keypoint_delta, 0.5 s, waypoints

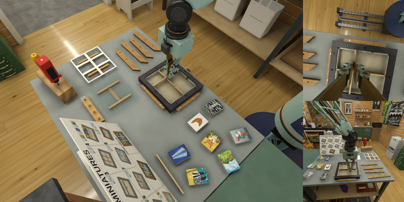R 99 718 580, 0 100 -1, 63 0 -78, 4. Base. Camera 1583, 1 86 51, 100 -1 0

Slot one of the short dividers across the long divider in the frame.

R500509500494500508507500492
